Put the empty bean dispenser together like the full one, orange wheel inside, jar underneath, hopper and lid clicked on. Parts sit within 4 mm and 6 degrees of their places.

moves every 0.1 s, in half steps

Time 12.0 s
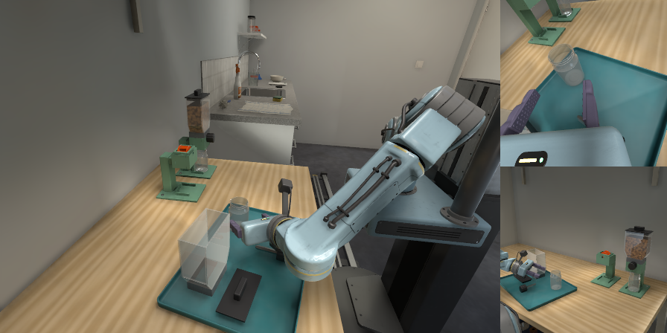C525 R511594377465534587593499537072e586526362

R492506519
R487512533
R481518544500502502500
R477520548
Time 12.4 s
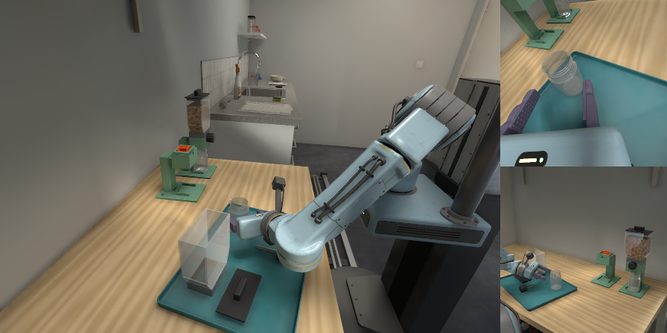C525 R508597385466534588593500536072e584526363

R477520548
R478516540
R481512530
R486508517
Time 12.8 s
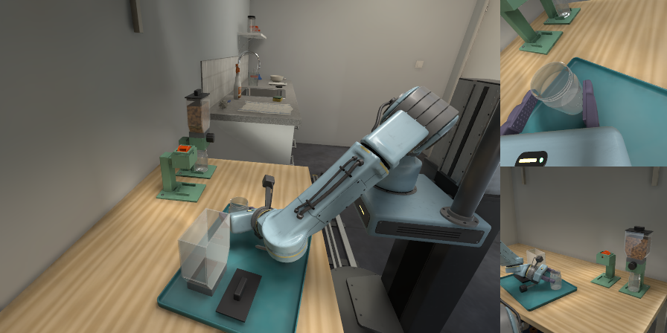C525 R503600393466534588593500536072e579527365

R491502507
R496500502
hold
R500500500500500500479
